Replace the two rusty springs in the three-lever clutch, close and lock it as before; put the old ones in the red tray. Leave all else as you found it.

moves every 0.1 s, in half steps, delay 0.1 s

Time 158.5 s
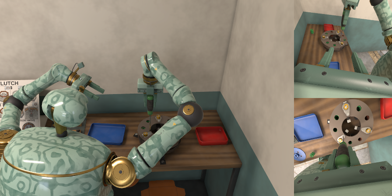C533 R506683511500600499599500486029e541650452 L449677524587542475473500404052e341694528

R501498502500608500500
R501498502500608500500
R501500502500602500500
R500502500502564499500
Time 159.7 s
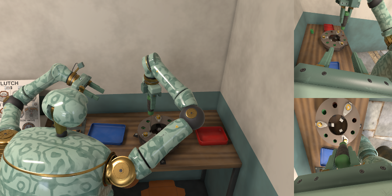C533 R507684511500600500535500406029e542654454 L449677524587542475473500404052e341694528

R499502503
hold
hold
R500502500500454500500
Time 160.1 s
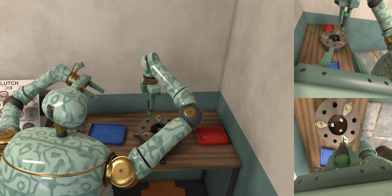C533 R507684512500600499535499406029e542653454 L449677524587542475473500404052e341694528

R499502498500410500500
R499502498500388500500
R499502498500386500500
R499502498500386500500
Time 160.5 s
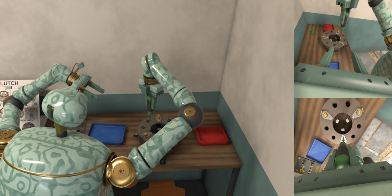C533 R507684511500600499576499435029e542652453 L449677524587542475473500404052e341694528

R499502498500386500500
R499502498500386500500
R501502497500386500500
R501502497500386500500
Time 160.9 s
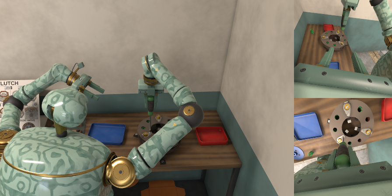C533 R507684511500600499599500510029e541650452 L449677524587542475473500404052e341694528

R502502499500386500500
R502502499499384498500
R502502499499384498500
R502502499500386500500
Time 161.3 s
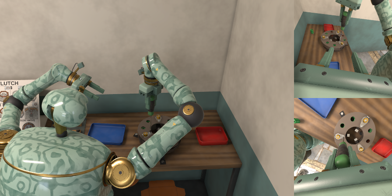C533 R507684511499600499561501579029e541648450 L449677524587542475473500404052e341694528

R503502501500386500500
R503502501499386498500
R503500501499394498500
R502496499500442500500
